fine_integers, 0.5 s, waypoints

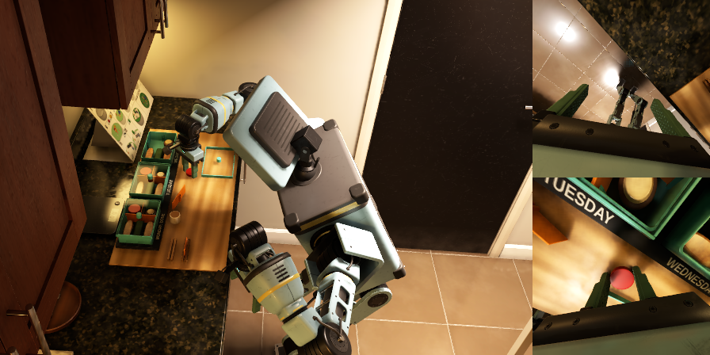R 438 -378 21, 0 1 -100, 55 -83 0, 40. L 343 318 208, 0 0 -100, 35 -94 0, 110. Base. Camera 518 1207 1446, -17 -72 -67, -98 18 6
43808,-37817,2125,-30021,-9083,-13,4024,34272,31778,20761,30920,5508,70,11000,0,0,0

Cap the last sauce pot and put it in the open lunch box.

43833,-37781,3087,-30057,-9045,21,2780,34278,31792,20777,30921,5506,68,11000,-13,-7,-1
